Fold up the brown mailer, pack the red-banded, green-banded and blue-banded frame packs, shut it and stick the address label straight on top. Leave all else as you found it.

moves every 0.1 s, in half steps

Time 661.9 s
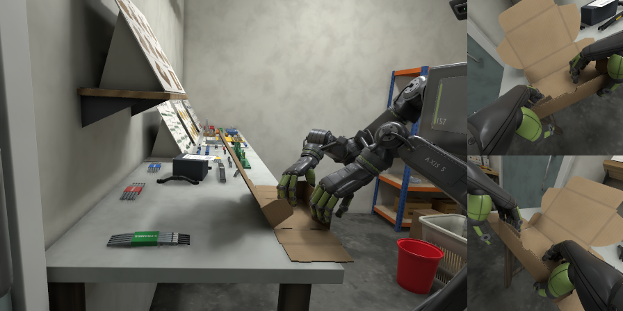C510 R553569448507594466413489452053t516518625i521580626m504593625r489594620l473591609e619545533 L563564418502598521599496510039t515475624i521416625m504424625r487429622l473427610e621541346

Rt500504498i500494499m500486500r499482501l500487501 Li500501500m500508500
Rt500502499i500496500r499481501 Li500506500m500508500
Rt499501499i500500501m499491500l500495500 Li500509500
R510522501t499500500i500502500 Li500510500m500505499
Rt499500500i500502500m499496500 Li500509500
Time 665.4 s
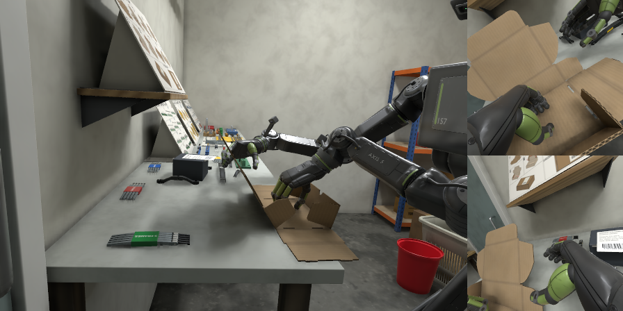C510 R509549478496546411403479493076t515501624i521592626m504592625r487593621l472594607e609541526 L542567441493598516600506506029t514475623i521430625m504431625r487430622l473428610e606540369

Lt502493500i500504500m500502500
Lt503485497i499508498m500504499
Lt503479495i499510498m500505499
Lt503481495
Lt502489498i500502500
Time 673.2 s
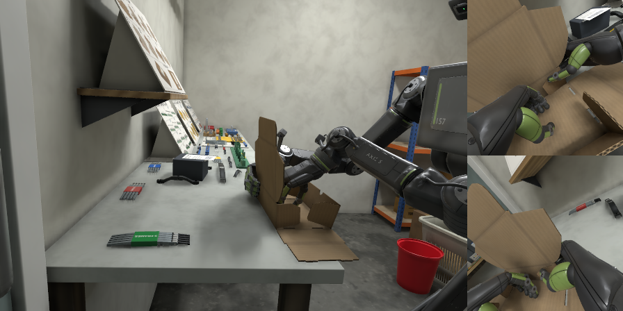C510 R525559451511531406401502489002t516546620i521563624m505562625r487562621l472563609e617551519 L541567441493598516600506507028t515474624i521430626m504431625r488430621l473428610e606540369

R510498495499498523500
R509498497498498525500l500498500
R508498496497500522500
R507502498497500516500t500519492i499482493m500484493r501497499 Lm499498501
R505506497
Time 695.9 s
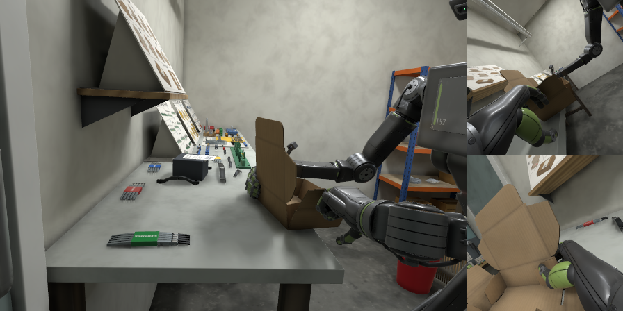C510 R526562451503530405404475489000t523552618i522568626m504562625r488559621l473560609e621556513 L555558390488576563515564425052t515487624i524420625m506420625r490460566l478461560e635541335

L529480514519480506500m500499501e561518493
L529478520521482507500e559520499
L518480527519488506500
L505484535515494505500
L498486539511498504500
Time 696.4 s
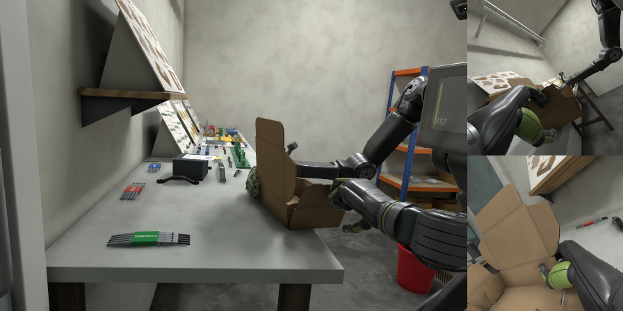C510 R526562451503530405404474489000t523552618i521568626m504562625r488558621l473560609e621556513 L559553396476564573520577439052t515487624i524420625m506420626r490460566l478461560e646547336

L494488542508500503500m501499499
L494490544506500502500
L494494544
Rm501490496r500497499l500499500 L497496541
L498498527
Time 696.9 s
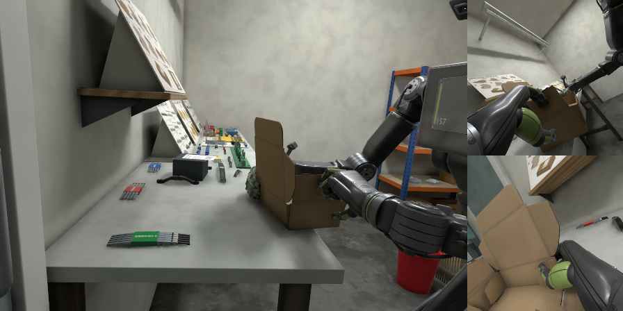C510 R526562451504530405404475489000t524552618i521568626m504562625r488558621l473560609e621555513 L558551407475560576520580443051t515487624i524421625m507419625r490460566l478461560e644550342

hold
Li500498500m499501500
hold
L503500505i500497500
L505502516496498499500
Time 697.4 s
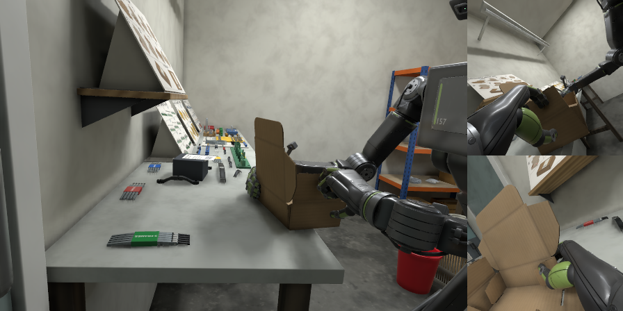C510 R526562451504530405404475488000t524552618i522568626m505562625r487558621l473559609e621555513 L558551408474561575520580443051t515487624i524420625m506420625r490460566l478461560e644550342

L505506529491498497500
L502510532485500495500
L496512530481500494500
L496516524477500492500i500499501e475478481
L498514520475500492500
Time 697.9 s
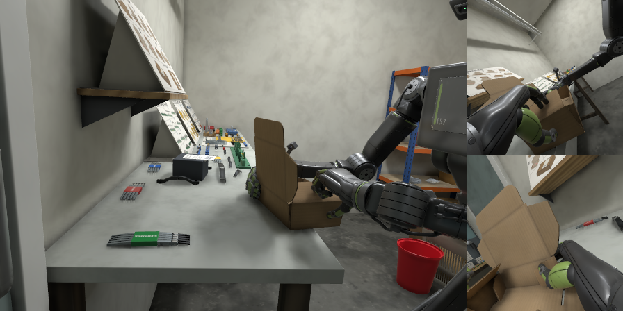C510 R526562451504530405404475488000t524552618i522568626m505562625r487558621l473559609e621555513 L557555415478573564524568431052t515487624i524418626m506420624r490460566l478461560e640548340

L499508510485500495500i500501500m501499501
L501504504494500498500
hold
Li500501500m500499502
L503502505496500499500t500495500i500505500m500504501
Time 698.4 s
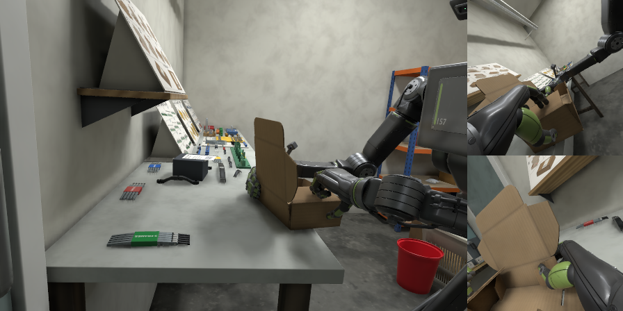C510 R526562451504530405404475488000t524552618i522568626m505562625r487558621l473559609e621555513 L557555415479576561525565428051t515487624i524420625m506420625r490460566l478461560e638546338

L501504509483500494500
L498508512468502487500t500495500i500505500m500505500
L498514512461502485500t500496500i500505500
L500516513461500485500i500502500m500500501
L499518508463500486500t500495499i500502499m500501501r500500498l501500499
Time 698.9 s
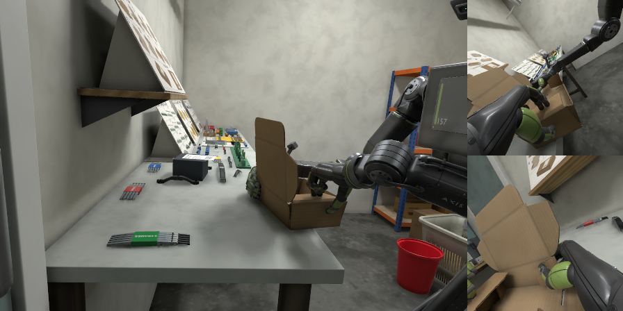C510 R526562451504530405404475488000t524552618i522568626m505562625r487558621l473559609e621555513 L557555416486591539530541414039t515480625i524425625m506425623r490460566l478461560e629538335

L500522506463500486500m500500501l501499498
L501524503465500486500r500499498
L500528500468500487500t500496500i499504501m500502502r500499498l500500498
L501530498478500491500t500496500
Lt500495499i499505500m500503501r500500498l500500498
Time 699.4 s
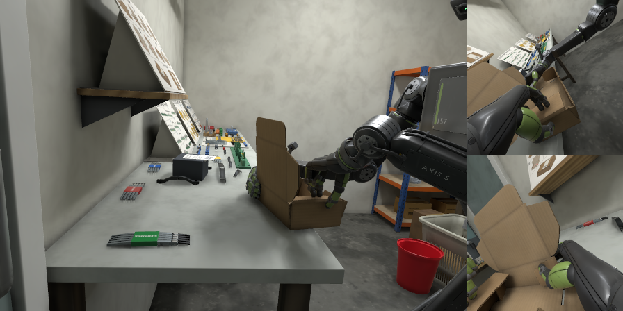C510 R527562452504530405404474488000t524552618i522568626m505562625r487558621l473559609e621555513 L557554417492598520532522408031t515473624i524427625m506427623r490459563l479461557e620533337

Lt500505501i500500501m500500503r500500502l500500502
Lr500500502l500500502
hold
Rm500490497r501496499l500501500 Lr500500502l500500501
Lt500504500i499497501m500497503
L504530495497500495500t500503500
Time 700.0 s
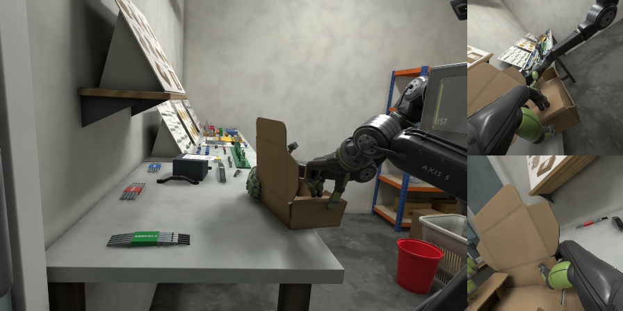C510 R527562452503530405404474489000t524552618i522568626m504562626r488558621l473560609e621556513 L557554417491598520532522408037t515479625i524427625m507427624r490459566l478461559e620532337

L506524494501498496500i499496501m499496504l501500501
L506518494503498499500
L506512494504500499500i500499500m500497504
R504510501501502498500 L502510494505502497500i501501499m500498503
R504510501501506498500 L498508493505504497500
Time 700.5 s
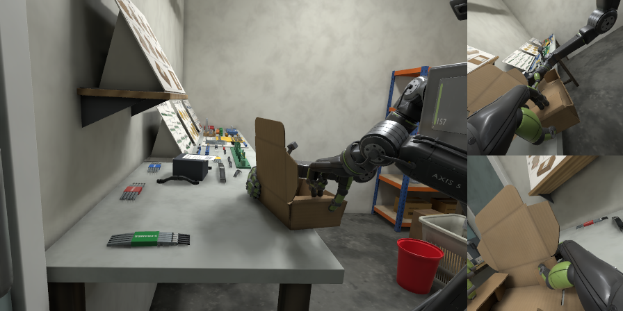C510 R526562452503530405404474489000t524552618i522568626m504562626r488558621l473560609e621556513 L557554415490596527532529410043t515481625i523424626m506423626r490459566l479461560e624534335

R504510501501508498500 L490506491501506498500
R504510501501512498500 L485506487498510499500m500501501
R502512501501514498500 L484506486499512497500m499503500
R502510501501514498500 L485506487499512497500m499505499
R504510501501514498500 L483504488496510499500
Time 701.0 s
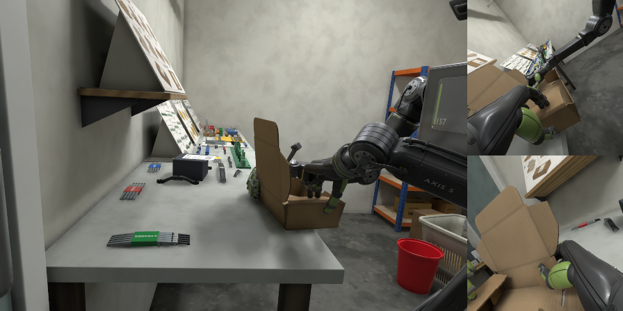C510 R526562451495530405403475497000t524552618i521568626m504562626r488557621l473560609e625558512 L554554412492595529523530408044t515482625i524425625m506420628r490459566l479461560e621533336

R504510499501514498500 L483504488498512499500m500507498
R504510499501512498500 L485504489499512497500
R504510501501512498500 L487504489499510497500m500507498
L490504491498506499500
hold
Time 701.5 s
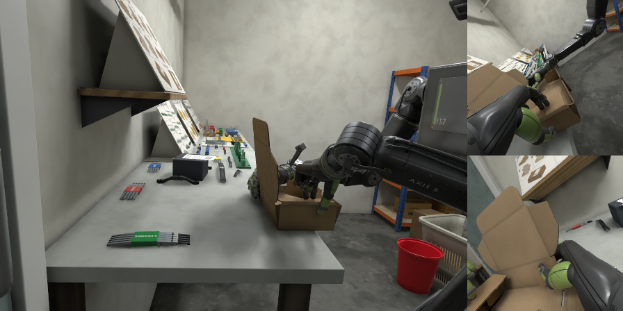C510 R526562451487529405403475506000t524552618i521568626m504561626r488557621l473560609e629559512 L550554410495595529515530406042t515482625i524424625m506424625r490459566l479461560e617532339

R502510501 Lm500505499
hold
hold
hold
R506510502503498499500
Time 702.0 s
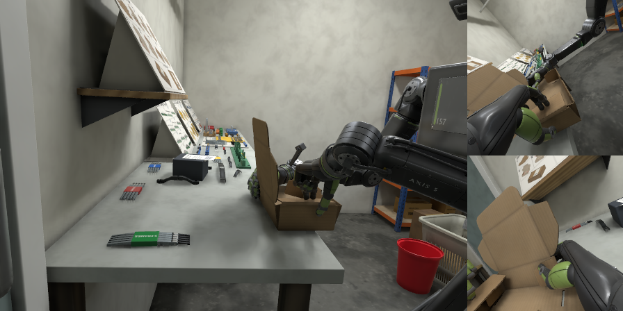C510 R526562451487529405403475506000t524552618i521568626m504561626r488557621l473560609e629559512 L550554410495595529515530406041t515482625i524424625m507425624r490459566l479461560e617532339

R508510503503494499500 Lm499503500
R509510503501490498500
R509510503501490498500 Lm499502501
R508510503t496521487i499477492r500496499l500498499
Lm500501501
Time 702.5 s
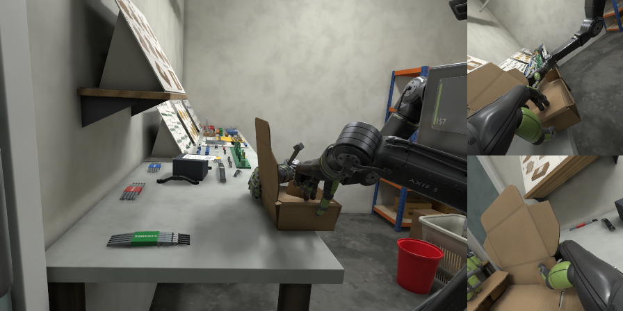C510 R527562452493529405403475499000t524552618i521568626m504561626r488557621l473560609e627558513 L550554410495596529515530406041t515482625i524424625m506427625r490459566l479461560e617532339

Lm500500501
hold
R506510502501498498500
Lm500500501
L506506502498500499500t500487500i500511500m500501500
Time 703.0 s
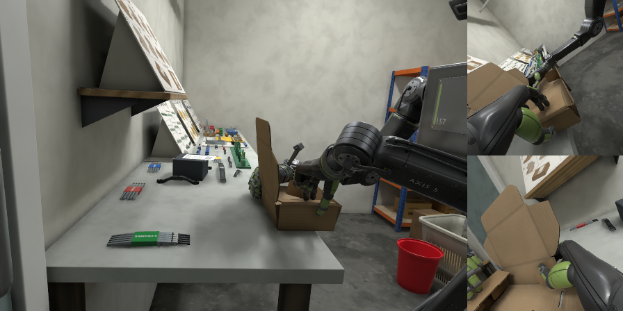C510 R527562452493529405403475499000t524552618i522568626m504562626r488556621l473558608e627558513 L549554410495596529515530406041t515482625i524424625m506426626r490459566l479461560e617532339

L511510504494500498500m500501500
L515516507489502496500t500489500i500512500
L511522506485502495500t500497498i499502499m500505499r500500499l500500499
L509524503480502496500r500500498l500500498
L506526500474502496500
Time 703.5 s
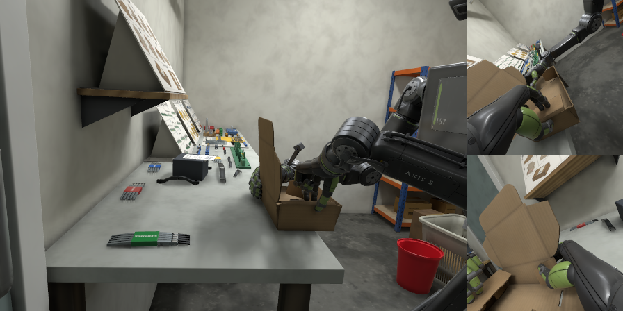C510 R527562452493529405403474499000t524552618i522567626m504562626r488557621l473558608e627558513 L551555411495598521515522404026t515469623i524429625m506426625r490459565l479461559e615530339

L505526497469500492500r500500498
L506526496467500491500l500500499
Rr501495498 L505528491469500492500i500503500
L506530489473502493500t501498500r500500499
L506532487477502492500t501497500i500504500m500505500l500500499
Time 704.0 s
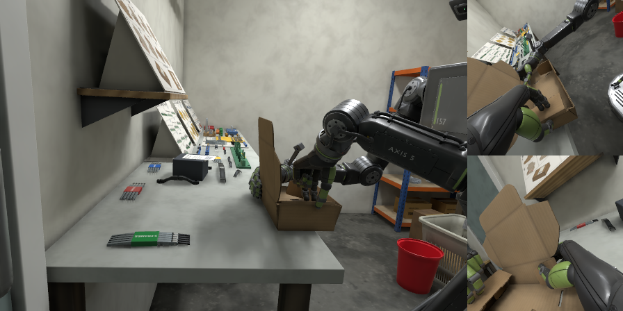C510 R528562452494529405403474499000t524552618i522568626m504562626r488557621l473558608e627558513 L550554412498600501515501401026t515469623i524429625m506427624r490459563l479461557e609525342

L507534485484500492500t501496499i499505500m500506500r500500499
L507536485487500494500t500495499m500507500
L507538485t500497499m500506500r500499499
L508538484t500501500i500503500m501504500
Lt501500500
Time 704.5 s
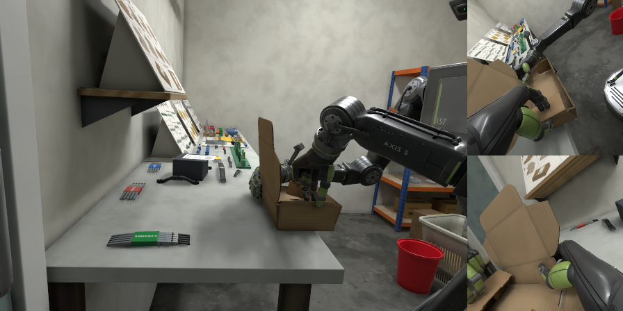C510 R528562452494529405403474499000t524552618i522568626m504562626r488557621l473558608e627558513 L550554412499600497515498401024t515468623i524430625m506428624r490459562l478461556e607524343

Lt500499500r500500501
Lt500499500
hold
R503506499t498511494i499488497m500495499r500497499 L508538484495500496500t500501500l501500501
R503500497500500500500t501500500i500499500m500499500r500499500 L509536484503500497500t500505501i499500501m500502501r500501501l501500502
R503498497t500498500i500502500m500502500r500502500l500502500 L509534484509500499500t499509501i500497501m500500501r500500502l500500502
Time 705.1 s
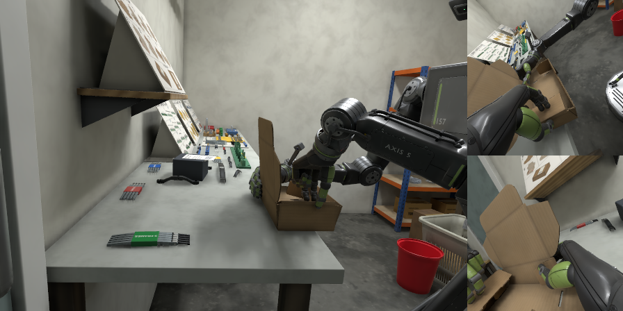C510 R528562452493529405403474499000t524551619i522568626m504562626r488557622l473558608e627558513 L550554412499600501516501401026t515470623i524431624m506428624r490459563l479461557e609525342

Rt500496500i500504499m500504499r500504500l500505500 L511532485513500500500t500509501i500496501m500499502l500500502
Rt497483503i500509499m500510499r500513500l500510501 L510530489513502500500i500496501r500500502
Rt493465505i500519499m500516499r500518500l499514501 L509528490513502500500t500503500i500496501m501500502
Rt491461503i499512500r500513500l499516501 L511524493515500499500
Rt493475501i499502500m500507500r500510500l500513500 L512520496515500499500
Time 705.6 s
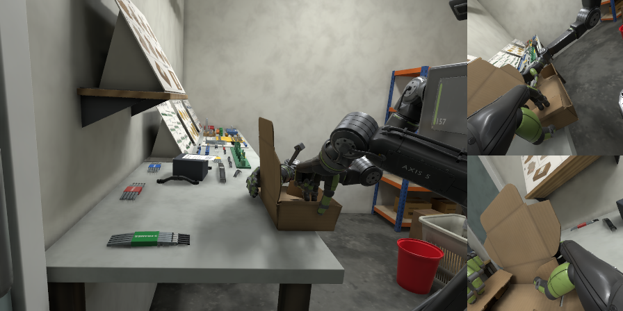C510 R528562451494529405403474498048t518519624i522586625m504578625r488575622l472574610e627559513 L551555411495598519516519403039t515479624i524426625m506425624r490459566l479461559e615530339

R500496506503498492500t497494500i500494500m500501500 L511518499511502497500m501502502
R495494515505496478500t499504501 Lm501504502
R489492526506494468500i500497500 Li500501500m501505501
R489492528508494465500 Lm501506501
R491494535509496467500
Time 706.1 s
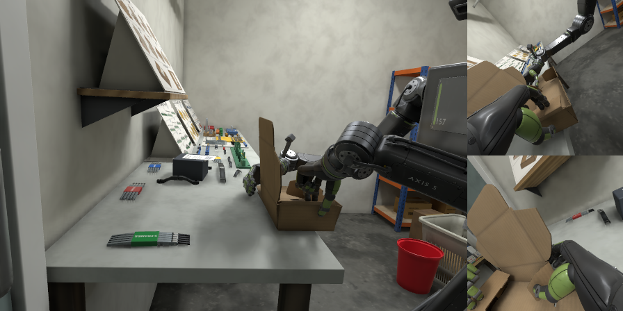C510 R526561456504533406400495494050t515514624i521579625m504579625r488580622l472582609e622553521 L551556411495597525515526404039t515479624i524426626m507424626r490459566l479461559e617532339

R493492546511498474500 Li500501500m500506500
R496490564514500484500 Lm500506500
R498490582515502494500e498470552 Lm500507499
R501488587515500505500e504472552
R505486573516496509500
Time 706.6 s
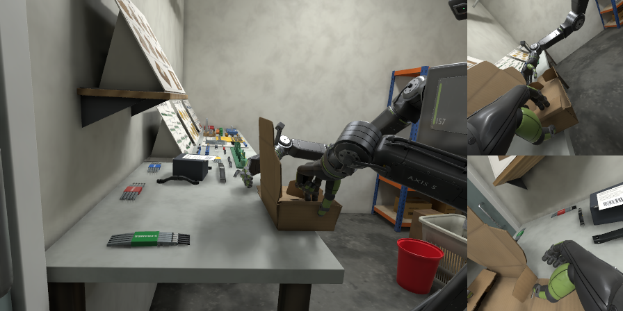C510 R525559475508544410400507494050t515514624i521579625m504579625r488580622l472582609e620545534 L551556411495597525515525404038t515479624i524427626m507425626r490459566l479461559e617532339

R511482550519492513500 Lm500507499
R518478527520484517500
R522478511520480517500 Lm500507500
R524478504522478518500
R525478500521476520500 Lm500508499
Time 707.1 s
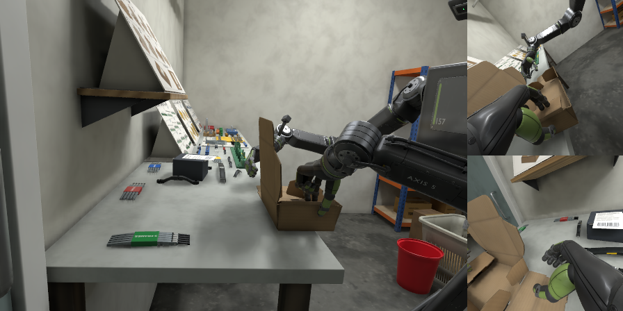C510 R530555483513561422402495481050t515514624i521579625m504579625r488580622l472582609e620541541 L551556411495597525515525404038t515479624i524427626m506425626r490459566l479461559e617532339

R525478500521476520500 Lm500508499
R524480497519476519500
R522482497518476521500
R523486495518476523500 Lm500508499
R521490494516476522500
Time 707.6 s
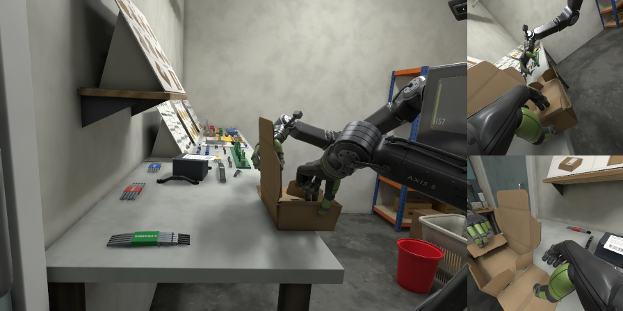C510 R536551483515576437411482457050t515514624i521579625m504579625r488580622l472582609e620537544 L551556412495597525515525404038t515479624i524427626m506426625r490459566l479461559e617532339

R520494492513476523500
R518498491511478523500 Lm500509499
R518502491511478525500
R515504488508476526500
R515508488508476528500
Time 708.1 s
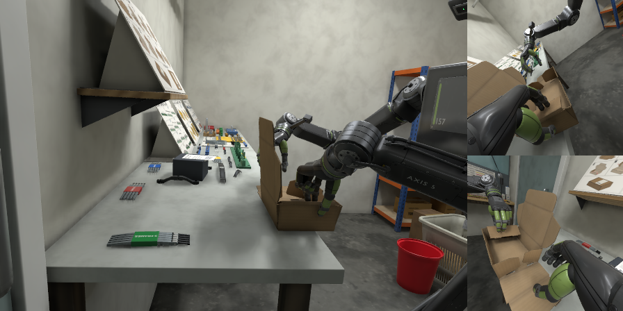C510 R540552482508586449429469437050t515514624i521579625m504579625r488580622l472582609e621538544 L551556412495597525515525404038t515479624i524427626m506426626r490459566l479461559e617532339

R513512487506478527500
R513512485506476527500
R513510487506476527500
R513512487508478528500 Lm500509498
R515512488508478528500
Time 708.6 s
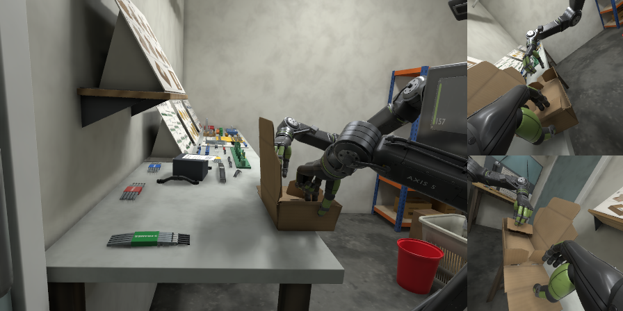C510 R543556479496589455454458422050t515514624i521579625m504579625r488580622l472582609e622540543 L551556412495597525515525404038t515479624i524427626m506426625r490459566l479461559e617532339

R512508489506482521500
R506502494501490509500
hold
R500498500500500500500 Lm500507500
hold
Rt505502501i500504500m500501500 Lm500506500
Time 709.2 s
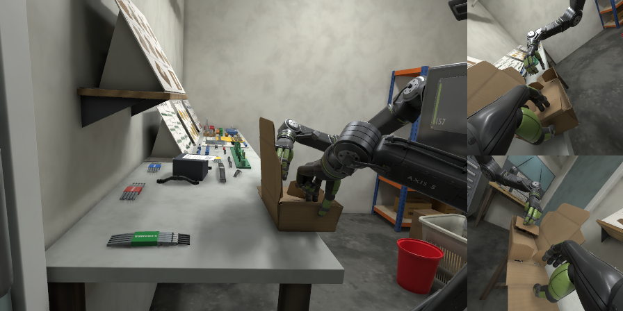C510 R544557478491589456465456417050t515514624i521579625m504579625r488580622l472582609e623541542 L551556412495597525515525404037t515479624i524427626m506428625r490459566l479461559e617532339

Rt530517499i501520498m500512502r499505501l500501500
Rt550540486i503540491m500538500r499517500l498508498
Rt547559468i505552477m500558487r497540494l493523491 Lm501505500
Rt517566456i504540475m500554477r496549483l490531484
Rt489553462i502521483m500533479r497539480l492526484 Lm500504500
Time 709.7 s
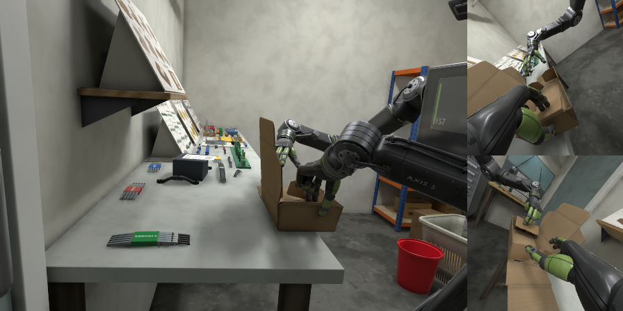C510 R544557478491589456465456417047t574575595i526635605m504639615r485620616l465604601e623541542 L551556411495597525515525404037t515479624i524427626m507428625r490459566l479461559e617532339

Rt486527480i501509491m500513489l495517485 Lm500504500
Rt491509494m500505495r499510492l498509491
Rt494503499r499505495 Lm500504500
R503510484t495502500r499504496
R505530460 Lm500503500
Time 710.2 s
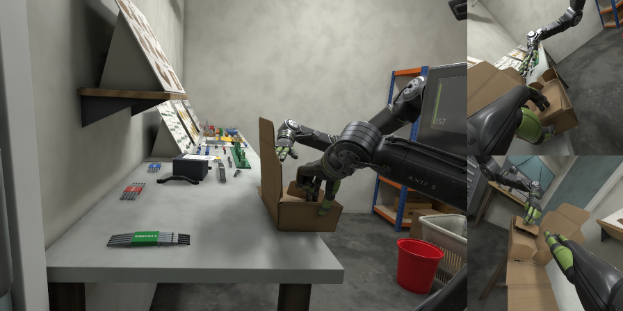C510 R544558477491589456465456417030t557604574i527644597m504653602r482644599l460622586e623542542 L551556411495597525515525404037t515479624i524427626m506428625r490459566l479461559e617532339

R506544445
R506544451502502501500
R505540466
R503534484 Lm500503500
R502532494
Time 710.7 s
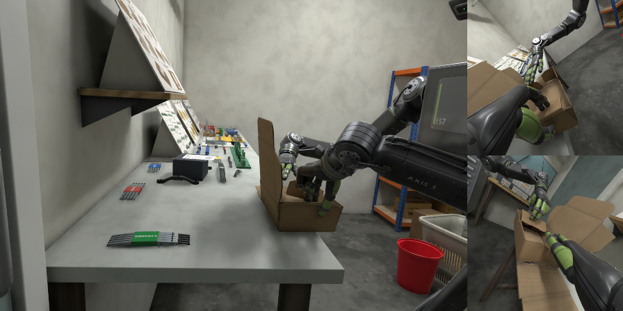C510 R545569467491590457464456417029t555604575i527644597m504653602r482645597l460622586e624547535 L551556411495597525515525404037t515479624i524427626m506427625r490459566l479461559e617532339

R501530498
R501522498 L505508497m500503501
R502514501500500500500r500499501 L505502497
L505500497m500503501
hold
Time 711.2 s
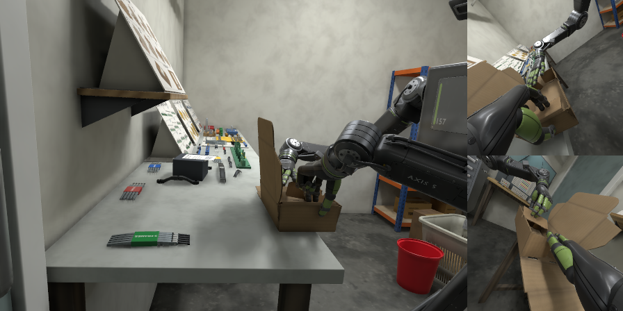C510 R544573467490589455464455418028t553606573i527644597m504653602r483647595l460622586e624548534 L552556411496597524515525404038t515479624i524427626m506427626r490459566l479461559e617531339

Rt502498502r499497503
Rr499497504 Lm500503499
Rt504497503r499497504
Rt505497503r499496504
Rt505497503
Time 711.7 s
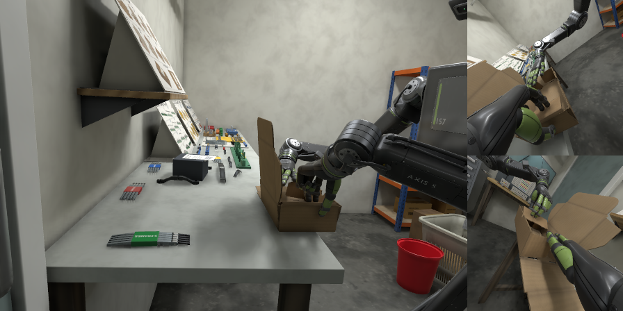C510 R544573467490589455464455418028t553605574i527644597m504653602r483646596l460622586e624548534 L552555411496597524515524404037t515479624i524427626m506427625r490459566l479461559e617531339

R506512500t505497502r498496504
R506514500t504497503r498496505
R506516502t505496503
R504516501r499496505
R502518501 Lm501503499
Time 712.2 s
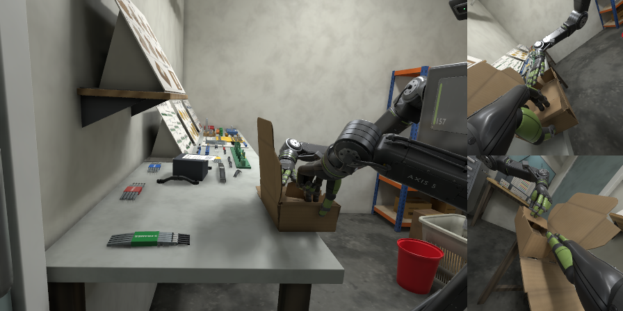C510 R544573467490589455464454419028t553605574i527644597m504653602r483646596l460622586e624548534 L552555411496597524515524404037t515479624i524427626m506427625r490459566l479461559e617531339

R496518501t506496502
R496518501t507496502r498495506 Lm501502500
hold
R510518501r497494507
R516520501r496494507l499501499 Lm500501500
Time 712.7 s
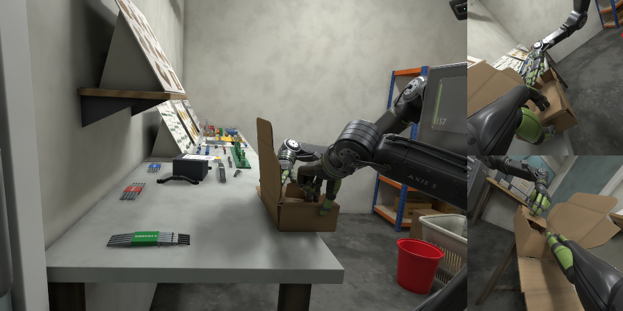C510 R543573467489588454464454419029t554604574i527644597m504653602r484647595l460622586e624548533 L552556411496597524515524404037t515479624i524427626m507428625r490459566l479461559e617531339

R522520503t506496502
R524520504r498492508 Lm499501500
R522522503t508495503
Rt509495503 L502498501m499500501
R508520503r499494507 Lm500499501
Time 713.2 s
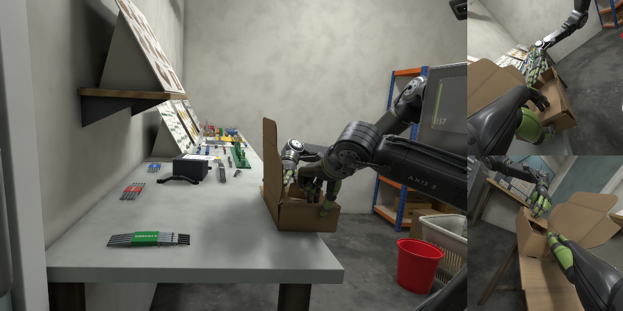C510 R545573467490588454464454419028t552605573i527644597m504653602r482644598l459623585e626549534 L552556411496597524515524404037t515480624i524427626m506428625r490459566l479461559e617531339

R500520500t510494504r499495506
R496520499r499494507
R494520500t508494503
R496520501t507495503
Lm500499500
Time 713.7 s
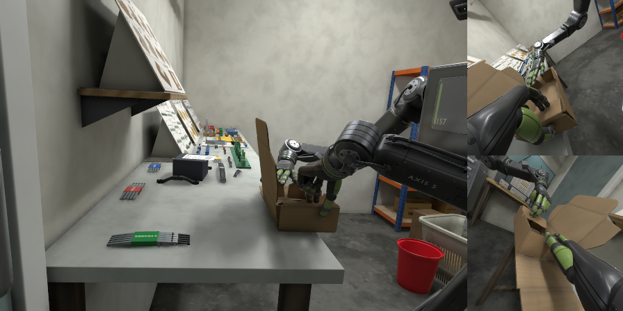C510 R543573467489588454464453419031t557603575i527644597m504653602r483646596l460623585e624549533 L552556411496597524515524404038t515480624i524427626m506427626r490459566l479461559e617531339

R506520500t506496502r498492509l500501499
R513520500r498491509
Rt505497502l500501498
R512520502r498491509l500500499
Rr498492509l500501498
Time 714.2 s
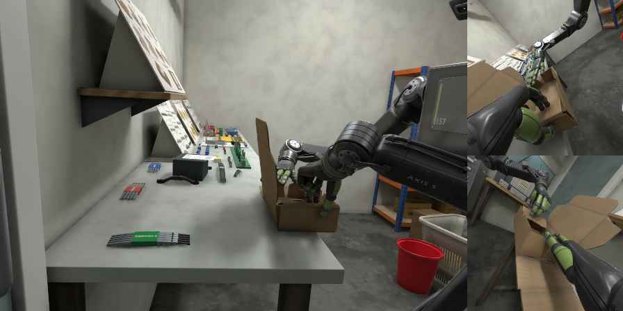C510 R544573467489588454464453419030t557603575i527644597m504653602r482645597l460623584e625549533 L552556411497597524515524404038t515480624i524427626m506426625r490459566l479461559e617531339

Rt505496502r498491509l500499500 Lm500501500
Rt505496502r498491509
Rl500501500
Rt507496501r499492509l500499502
Rt509496501r499491509l500499501
